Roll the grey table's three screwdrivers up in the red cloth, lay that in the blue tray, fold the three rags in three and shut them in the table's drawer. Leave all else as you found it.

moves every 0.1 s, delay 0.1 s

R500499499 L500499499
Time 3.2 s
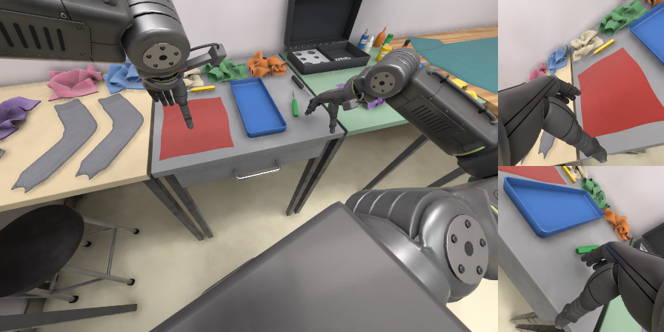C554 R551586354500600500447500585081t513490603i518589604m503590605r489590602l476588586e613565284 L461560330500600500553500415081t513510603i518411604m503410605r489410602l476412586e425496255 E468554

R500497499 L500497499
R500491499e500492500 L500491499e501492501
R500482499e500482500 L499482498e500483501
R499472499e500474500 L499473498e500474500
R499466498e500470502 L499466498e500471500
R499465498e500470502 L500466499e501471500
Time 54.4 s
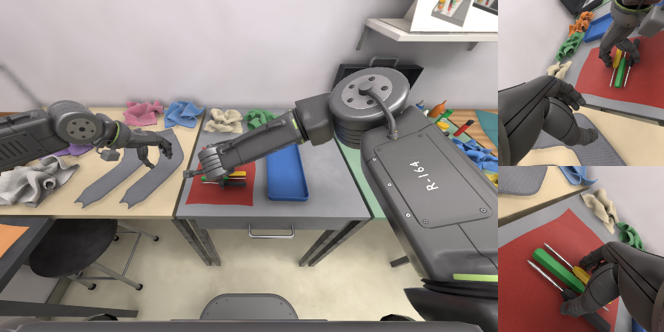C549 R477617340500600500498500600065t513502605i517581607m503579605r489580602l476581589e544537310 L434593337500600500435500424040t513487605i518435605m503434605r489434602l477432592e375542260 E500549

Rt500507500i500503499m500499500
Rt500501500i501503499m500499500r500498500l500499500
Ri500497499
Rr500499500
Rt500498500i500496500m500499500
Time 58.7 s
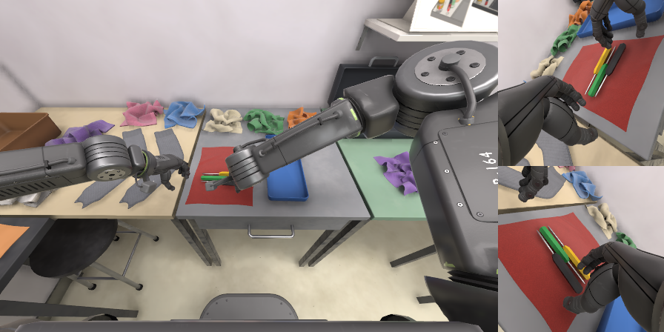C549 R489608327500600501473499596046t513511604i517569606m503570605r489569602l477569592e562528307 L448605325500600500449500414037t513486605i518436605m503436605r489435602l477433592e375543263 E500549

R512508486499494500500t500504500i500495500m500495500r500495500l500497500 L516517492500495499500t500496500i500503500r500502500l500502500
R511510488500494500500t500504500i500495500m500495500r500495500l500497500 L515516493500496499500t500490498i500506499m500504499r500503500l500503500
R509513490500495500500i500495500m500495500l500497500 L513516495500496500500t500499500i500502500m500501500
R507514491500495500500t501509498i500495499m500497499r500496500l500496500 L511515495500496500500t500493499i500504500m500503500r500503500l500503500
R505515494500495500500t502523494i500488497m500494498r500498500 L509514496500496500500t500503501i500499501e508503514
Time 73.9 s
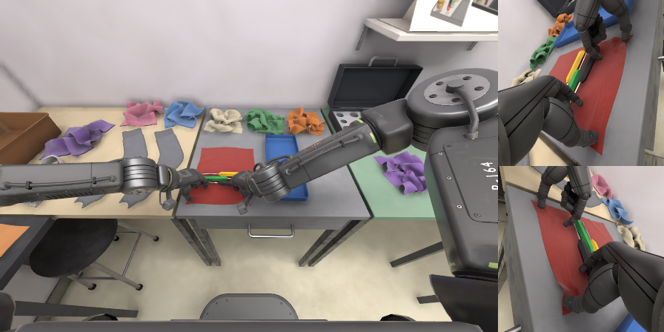C549 R492618323498600503437496577028t513512604i512568605m505537563r492534556l482533550e573536307 L458618325502600502434503425029t512489604i512432605m505463562r492466556l482467550e380548274 E500549

R499502501501500501500t500511499i501488498m500500498r500500498l500500498 L501502500t502484498i502515498m500500498r500500498l500500498
Rt502525495i503475494m500500497r500500497 L501502501t503469492i503529492m500500497
Rt503532491i504472491 Lt505456481i506539481r500500497
R500502501501500501500t504531488i504474489m500500497r500500497l501500498 L501501502501500499500t504467485i505529485m500500497l501500498
R500499500t499487504i497514505m500500502r500500502l500500501 L502499500t499515504i498484505m500500502r500500502l500500501
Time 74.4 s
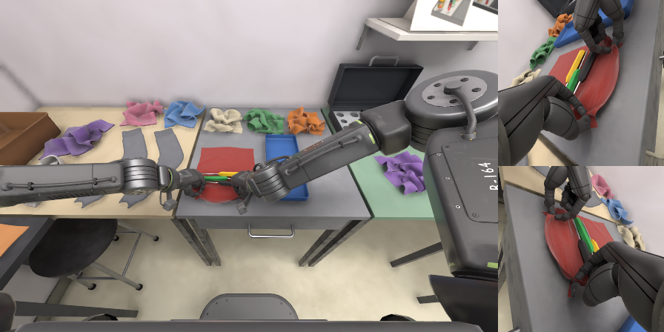C549 R492619324497600503437496577000t514533600i516545600m505537560r492534553l482533548e573536307 L459619325503600503434504425000t514467600i515455600m505463560r492466553l482467548e380548273 E500549

R499498499501500501500t498482505i496518506r500500502 L502499499t499519505i498481506r500500502
R499499500501500501500i497519505m500500502r500500502 L502499500501500499500i497481505m500501503
Rt499485503i499506501m500500501r500500501l500500501 Lt499515503i499494501m500500502r500500501l500500501
R500502501t499491501i500495499 L501502501t499504501i500504499m500500501
R500503501501500500500i501493499 L501503501501499500500t500492499i501513498m500500499
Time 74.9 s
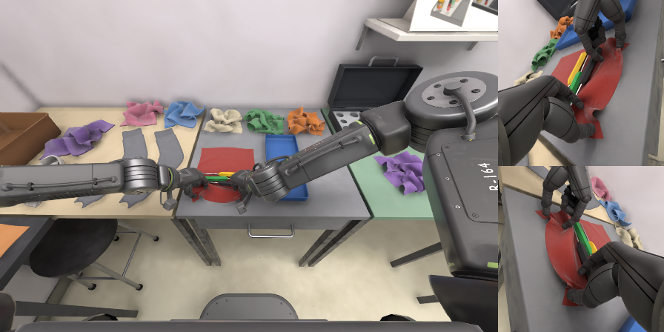C549 R491618324496600504437494577016t512521605i512562606m505537562r492534555l482533550e573537307 L459618326504600504434506425016t513479604i512438606m505464562r492467555l482467550e380548274 E500549

R500503501t501508499i502490498 L501503501t501480495i503521494m500500498r500500498l500500498
R500503501501500501500t502525493i503479493m500500498r500501498l500501498 L501503501501500499500t503467487i505530487m500500497l501500498
R500503501t503531489i504476490m500500497r500500497l501500498 L502502502501500499500t504468484i505528484m500500497r500500497
R500502501t504534482i505473484l501500498 Lt505468480i506528481m500500497l501499498
R500500501501500501500t505532480i506473482m500500497r500500498l501500498 L502500501m500500497r500500498
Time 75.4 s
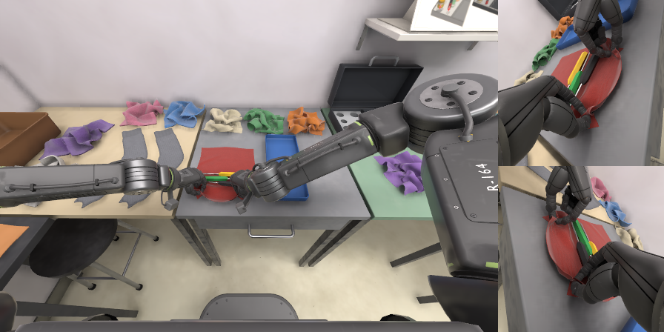C549 R491619325495600505437493577000t513533602i514545602m505536560r492534553l482533548e573537307 L459619327505600505435507424000t513466602i515455602m505464559r492467553l483467548e380549274 E500549

Rr500500498 L501500500501500500500r500500498l500500498
R500500500m500500497r500500498l500500498 L501500500t504472483i505525484m500500497r500500498l500500498
Rt504529483i505475485r500500498l500500498 Lt504477488i504520489r500500498
Rt503523488i504480489m500500497r500500498 Lt502485494i502514495m500500497r500500498l500500498
Rt502517493i503485494r500500498l500501498 Lt502490497i501508498r500500498
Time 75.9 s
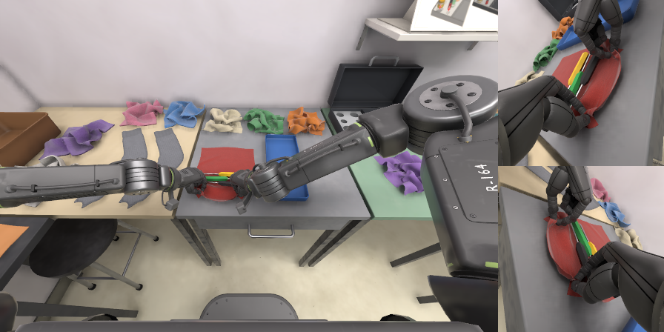C549 R491619325495600506437492577000t513534602i514546603m505537556r492534550l482533545e573538307 L460619327505600506435508424000t512465602i514455602m506463555r492467550l482467545e381549274 E500549

Rt501512496i501490497m500500498r500500498 Lt501494499i500505499m500499498l500499498
Rt501509497i501493498m500500498r500501498 Lt501495499i498504499r499499499
Rt501507498i501495499m500501498l500501499 Lt502496499i500503499
Rt501504499i501497499 Lt502498500i500501500m500500501r499498500l500499500
Rt500502500i500499500m500501500r499501500 Lt502500500i500501500m500500502l500500501
Rt500501500i499500500m500500502r499501501l500500501 Li499499500m500500503r500499502l500500502
Rt500504499i500496499m500499503r500501502l500499502 Lt502497499i501504499m500500503r500500503l500501503
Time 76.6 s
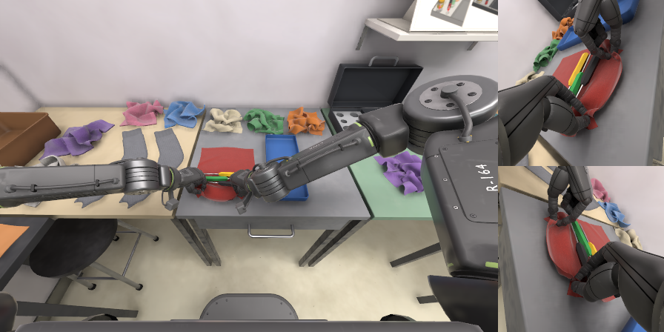C549 R491618325495600506437492577000t513534603i514547604m506538553r492535548l482535543e573538307 L460618327505600506435508424000t512465603i514454604m506463554r491465548l482465543e380549274 E500549

Rt501509497i501491497m500500502r500500501l500500501 Lt502492498i501509497r500500501l500500501
Rt502511496i502489496m500500499r500501499 Lt502489496i502512495m500500499r500500499l500500499
Rl500501499 Lm500500498
Lt502489496r500499498
Rr500500499l500500499 Lm500500498r500499498l500499499
Rm500501499
hold
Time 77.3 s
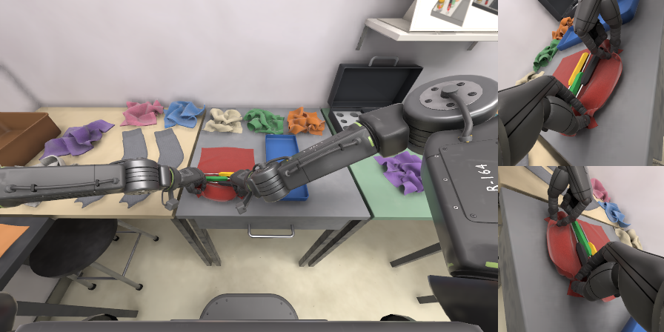C549 R491618325495600506437492577000t513535603i514547604m506537554r491536548l481535544e573538307 L460618327505600506435508424000t512465603i514453604m506463554r491464548l481465544e381549274 E500549

Ll501500499
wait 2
R500498501499501499500e496493500 L500498500499500500500
R501495502e495489499 L500495501498499501500m500499499
R501492503498501498500e494486499 L500492502498499502500
R501490502498501498500 L501490502498499502500
R501489502497502498500 L501489501498499503500
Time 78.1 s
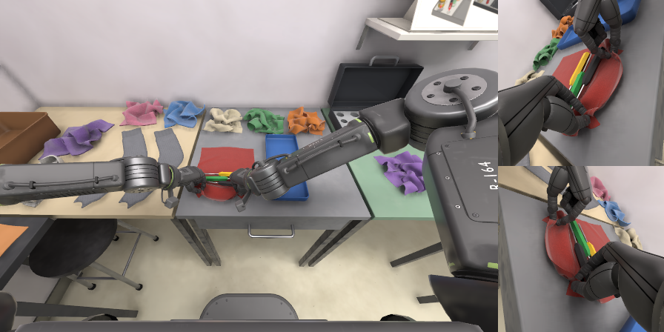C549 R491617325496600505438494578000t513535603i514547604m506538553r492536547l481535543e572535307 L460617327504600504435506424000t512465603i514453604m506462553r492464547l482465543e381548274 E500549

R501490502497502498500 L501489502498498502500
R501490503497502498500 L500489502497498502500
R501491503498501498500 L500490502497498502500
R501493502 L500492501
hold
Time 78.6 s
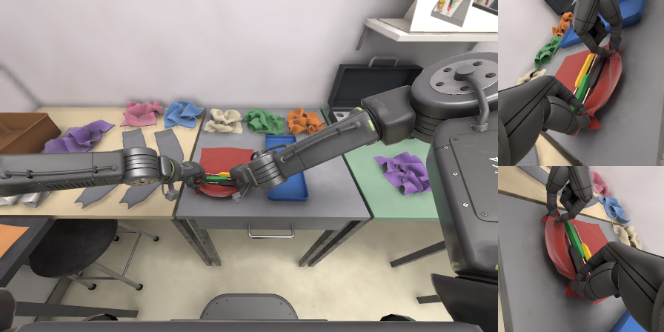C549 R491614327499600501439499579000t513535603i514547604m506538553r492536547l481535543e570530306 L459614328501600501437501422000t512465603i514453604m506462553r492464547l482465543e382545275 E500549

hold
R501499499
hold
hold
R502498502495500500500 L500498502496501500500
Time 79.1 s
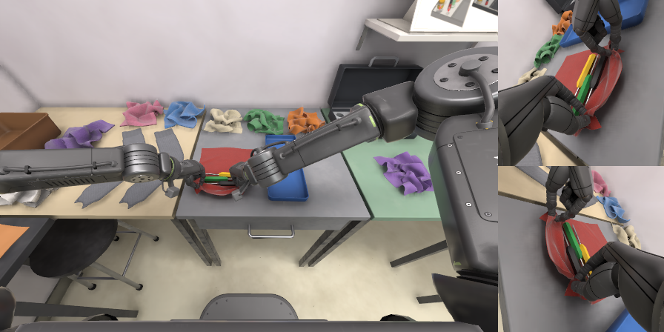C549 R491613327500600500439500580000t513535603i514547604m506538553r492536547l481535543e570529306 L459613328500600500437500422000t512465603i514453604m506462553r492464547l482465543e382544276 E500549

R502496505490499500500 L500496505491501501500
R502494508486499500500e498489497 L500494508487501501500e512485514
R502493510485499500500e501495498 L500493509484501500500e514485516
R502494510483499501500 L500493510483502500500
R502494511483498501500 L500494511482502500500
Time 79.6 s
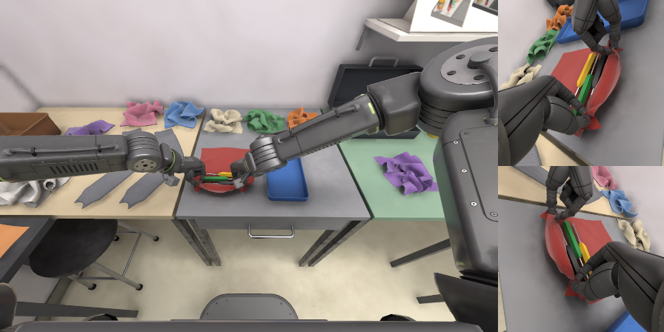C549 R492612329500599487439510578000t513535603i514547604m506538553r492536547l481535543e570527305 L459611330500599488437490423000t512465603i514453604m506462553r492464547l482465543e385541279 E500549

R502495512482498502500t502512496 L500496511482502500500
R502497513481498501500 L500498512481501500500
R502499512480499501500 L500499512481501500500
R502500512480498502500i502488495 L500500512480501500500
R502501511480498502500t501512495 L501500512481502499500
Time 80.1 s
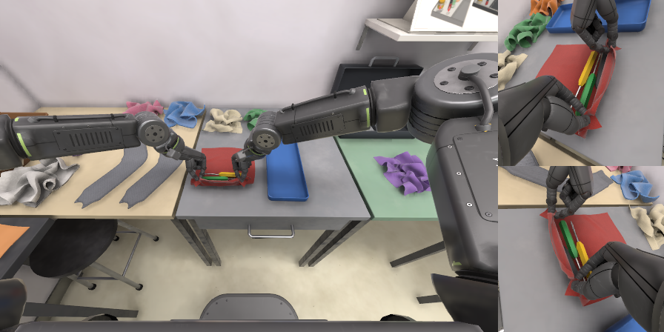C549 R492610333500593463437529572000t513535604i514547605m506538553r492536547l481535543e571532306 L458610334499593463435471430000t512465603i514454604m506462553r492464547l482465543e391540286 E500549

R502502511481498502500 L501500512481502499500
R502502511482499502500 L500501512482501499500
R501502511483499501500 L500501511483501500500
R501502510484499501500 L500502510484501500500e526510520
R501502509485499501500 L501501509486501500500e526509519
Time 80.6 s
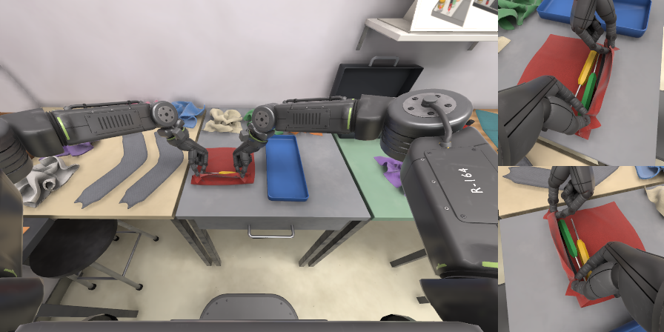C549 R493610338499580440435545561000t513535604i514547605m506538553r492536547l481535543e568544309 L458610339499580439433455441000t512465603i514454604m506462553r492464547l482465543e400544294 E500549

R501501506490499501500 L501501506490501500500
hold
R501499499
L500499499500500500500
R501499498500500500500 L500499499
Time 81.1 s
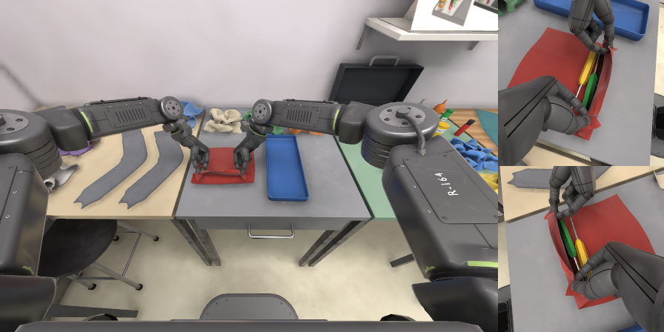C549 R493610340499571429434552553000t513535604i514547605m506538553r492536547l481535543e563550310 L458610341499571429432447449000t512465603i514454604m506462553r492464547l482465543e406546299 E500549

hold
R501500500
R501500502499500500500 L500500502499500500500
R502500505498500500500 L500500504498500500500
R502501508497500500500 L500501507497500500500
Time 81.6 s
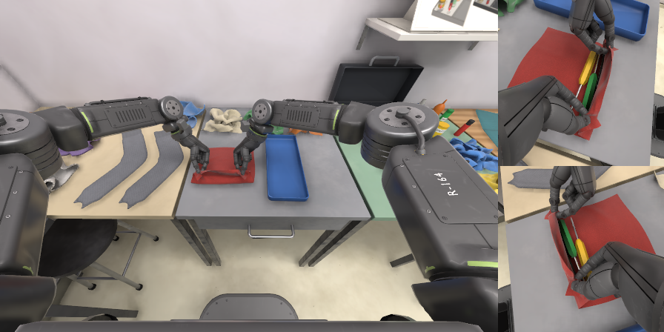C549 R493610340499570429434553553000t513535604i514547605m506538553r492536547l481535543e563550310 L458610341499571429432447449000t512465603i514454604m506462553r492464547l482465543e406547299 E500549

R502502509496500500500 L500502508497500500500
R502503509496500500500 L499503509496500500500
R501503509497500500500 L499504509
R502503509497500500500 L499504509497500501500
R502504508 L500504508498500501500e518506509
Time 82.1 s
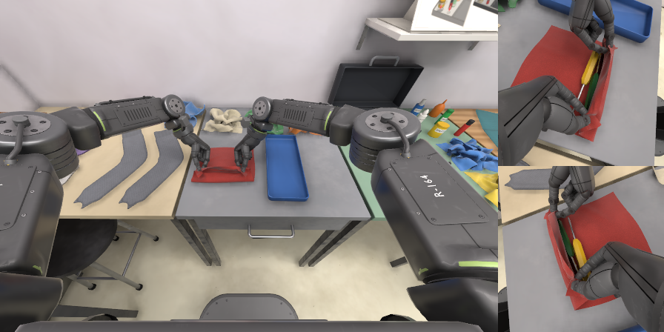C549 R493611344499567426434555551000t513535604i514547605m506538553r492536547l481535543e559553311 L458611345499567426432445451000t512465603i514454604m506462553r492464547l482465543e411549302 E500549

R502504508498500500500 L500504507497500501500
R502503506498500500500 L500504507
R502503504 Le517498508
Le513496504
Le508496504
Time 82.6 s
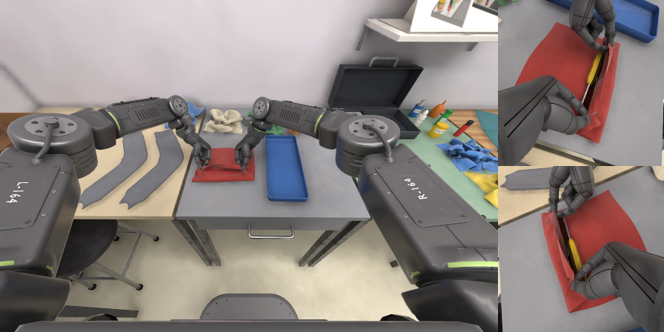C549 R493613347499564423434557549000t513535604i514547605m506538553r492536547l481535543e553557311 L458614348499564423433443453000t512465603i514454604m506462553r492464547l482465543e417552305 E500549

Le507497502
Le506497503
Le506497503
Le506497503
Le506497503
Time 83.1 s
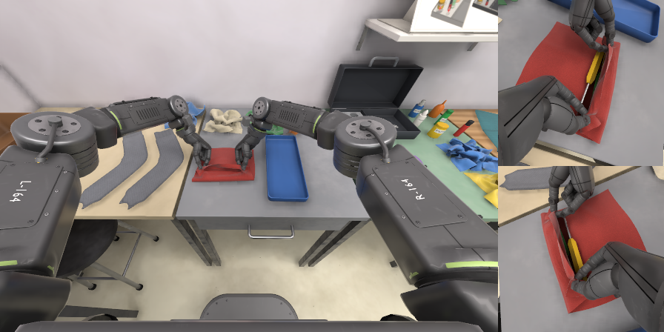C549 R493614347499564423434557548000t513535604i514547605m506538553r492536547l481535543e552557311 L458614348499564423433443453000t512465603i514454604m506462553r492464547l482465543e417551305 E500549

R501498499503500500500t501510496i501489496 L501499499502500500500
R500498500506501499500t501509497i501490497 L501499500506499500500i502511496
R500498500510501499500t501508497i501491497m500499501 L502498500509499500500t502491497i502510497m500501501l500500501e493487496
R499498501512501499500t501502499i501496499m500498503r500500502l501500501e512487500 L502497500512499500500t502497499i501505499m500500503r500500502l501501503
R499498500513501499500t500494500i499503500m500499507r500499503l501498505 L502497500513499500500t500506500i499497500m500503506r500503505l501502506
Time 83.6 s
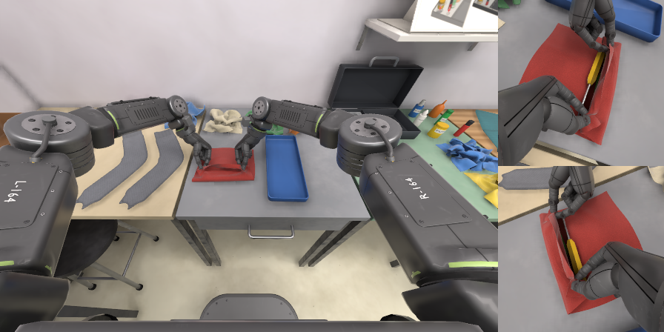C549 R493613348499568426434555552000t512535604i514547605m506538553r492536547l481535543e555555311 L458614349499568426433445450000t512465603i514454605m506462553r492464547l482465543e416550304 E500549

R499497501512501499500t500492501i499505501m500499508r500498507l501498506 L503497500513499501500t500508501i498494501m500501505r500501504l500501504
R499498500512501499500t500490501i499507501 L503498500512499501500t500509501i498492501l500501502
R498498501512501499500m499500504l500500503 L503498501512499501500t500507501i499493501m500500502r500500502l500500501
R498498501513501499500t500494500i499506500r500500502 L503499501512499500500t500506500i499495500l500500501
R498499501513501499500t500496500i499507500 L503498501513499500500i500496500m499500502
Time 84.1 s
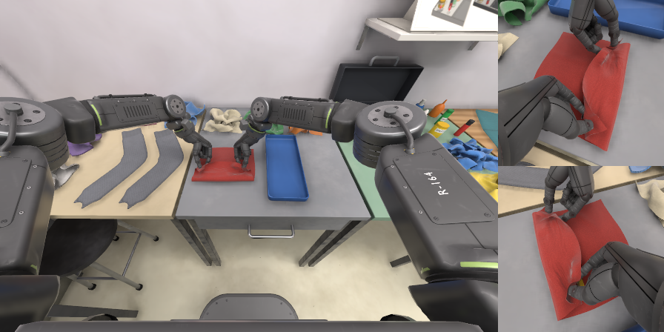C549 R492613349499579439436546561005t513526605i513551605m506536562r492534554l482533549e560549311 L459613350499579439434454441006t512474604i513447606m506463559r492466552l482467548e411543301 E500549

R499499500511501500500i499507500 L503498500511499500500r500500502l500500501
Ri500504500 Lm500500502l500500501
R500499499i501500500 Lm500500502r500500502
Ri500498500
Ll501500501
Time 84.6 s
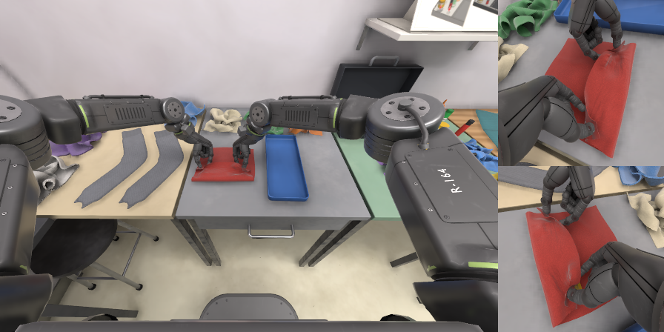C549 R492613350499587450437538567013t512522604i513558605m505537563r492534555l482533550e563545310 L460613351500587450435462435012t512478604i513443606m505464561r492466555l482467549e407540299 E500549

hold
Ri499500500 L500499499501500500500
R501499503504499500500i500501500 L500499503504501500500
R501498508508499500500t500499500 L500498507508501500500t500501501i500499500
R502498512512498500500 L500498511512501499500
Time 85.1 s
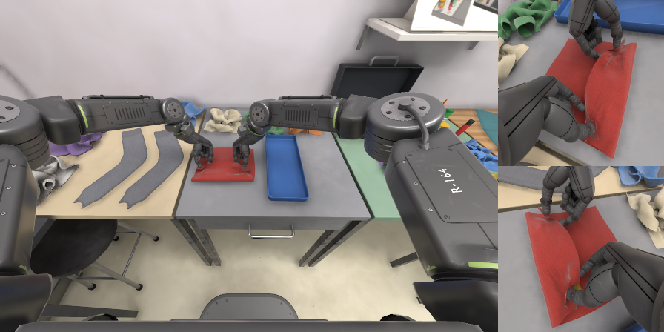C549 R492613350499587451437538568012t512522604i512557605m505536563r492534555l482533550e563545310 L460613351500587451435463434012t512478604i513443606m505464562r492466555l482467550e407540299 E500549

R502498514514498500500t500498500i500501500e501493499 L500497513514501499500t501502500i500499500
R503499515515498501500e502493499 L499497514515502499500
R503499516516498501500t500498500i500502500 L499497515516502499500t500501500
R504498517516499501500t500498500i500502500 L499497516516502499500t500503500i500497500
R505498517515499500500t500498500i500502500 L499497517515501499500t500502500i500498500
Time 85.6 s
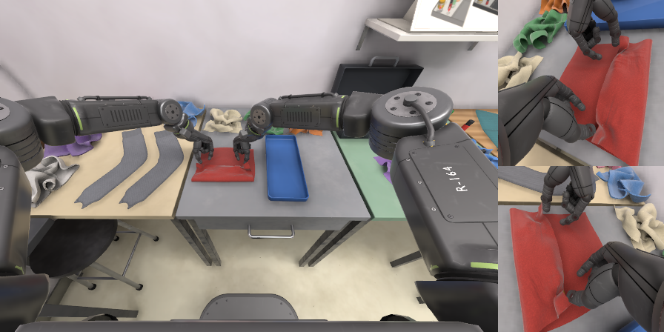C549 R492613357500595467435524572015t512520605i513559605m505536563r492534555l482533550e563543310 L459613357500595468433476430014t513480604i513442606m505464562r492466555l482467550e405540297 E500549

R505497516514500500500t501496500i500504500 L498497517514501500500t500504500i500495500e501497500
R506497516514500500500t501498500i500502500 L497497517514500500500t500501500i500499500e501499501
R506497515513500500500t500496500i499504500 L497496517513500500500t500504500i500495500e500498499
R506497514513500500500t500498500i500502500 L497496516513500500500t500501500i500499500
R506497513512500500500t500496500i500504500 L496496515512500500500t500505500i500495500
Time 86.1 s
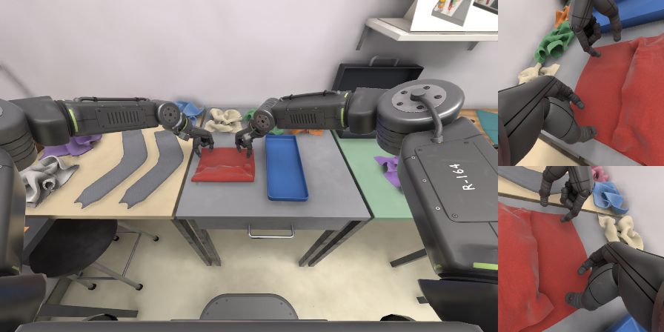C549 R494612365499599487434510575020t513516604i513562605m505536563r492534555l482533550e565540309 L458612365500599487432490427020t513483605i513438606m505464562r492466555l482467550e404539297 E500549

R506496512511500500500t500497500 L496497513510500500500
L498498508507500500500
R503498503 L499499504
hold
hold
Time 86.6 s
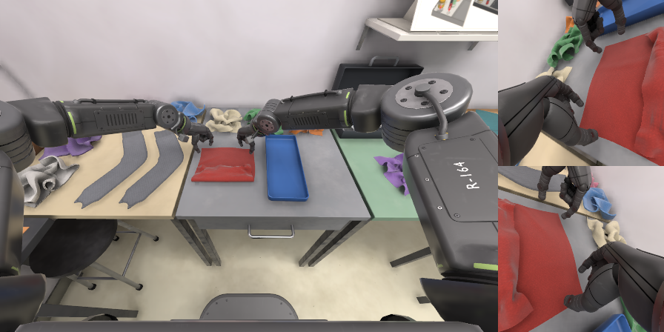C549 R496611370500600499434500575026t513513605i513566605m505536563r492534555l482533550e565538309 L457611371500600499432500427027t513488605i513433606m505464562r492466555l482467550e403539296 E500549

hold
R500503501501495500500 L503502501501504499500
R499506503501490501500 L506506504501509499500
R498509505502485501500 L508510506502514498500
R499510505502483502500 L508512507502517498500
R500511504502483502500 L506512505502518498500
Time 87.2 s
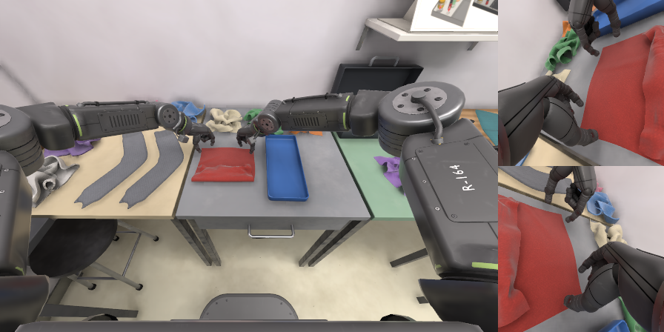C549 R495613371499600500428499569026t513512605i513566605m505536563r492534555l482533550e566542309 L458613372501600501426501432027t513488605i513433606m505464562r492466555l482467550e404544297 E500549

R500510502502485502500 L504510502502516498500
R500509500501489502500 L503509500501511498500
R500508499 L502508499
R500507499 L501507499500502500500
R501506499 L501506499
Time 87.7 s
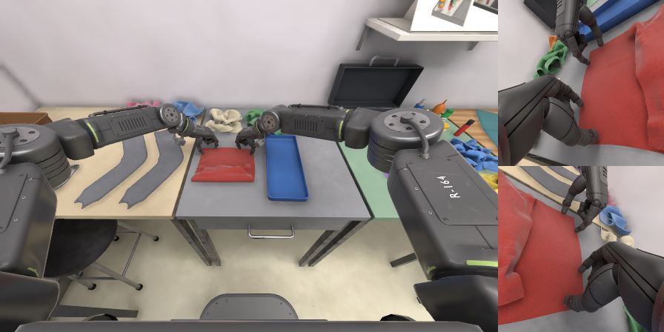C549 R495617372496600502416496554026t513512605i513566605m505536563r492534555l482533550e567552309 L460617374504600502415504448027t513488605i513433606m505464562r492466555l482467550e405553299 E500549

hold
L500503499
Rt500499500
hold
hold
R499502499t500503500i500497500 L501503499t500496500i500503500
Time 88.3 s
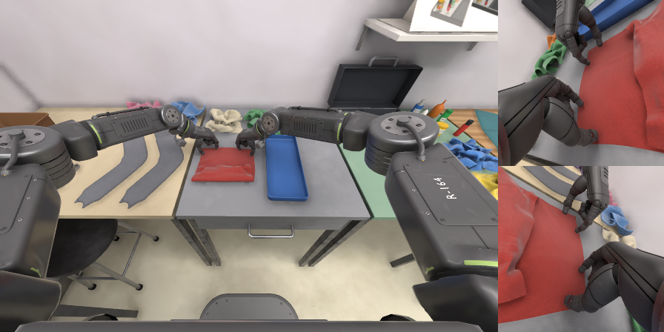C549 R495618373496600502416496554026t512513604i513566605m505536563r492534555l482533550e567554310 L460618374503600502414504448027t513488604i513433606m505464562r492466555l482467550e406554300 E500549

R499502498t500508499i500492499m500500498r500500499l500500499 L502503498501500499500t500491499i500508499m500500498r500500499l500500499
R498502498501500501500t500501500i500499500m501500500r500500501l501500500e499499500 L503503498t500498500i500501500m500500501r500501500l500501500
R497502497t501506500i500495500m500500499r500500499l500500499 L503503497t501493499i500505499m500500499r500500499
Rt502511499i501491499m500500498r500500498l500500498 L503502497t502489499i501508499m500500498r500500498l500500498
R497502497t502516498i501485497l500500498 L503502497500500499500
R497502497t502515497i501486496m500500497r500500498l501500498 L503502498t502487498i501511498m500500497r500500497l501500498
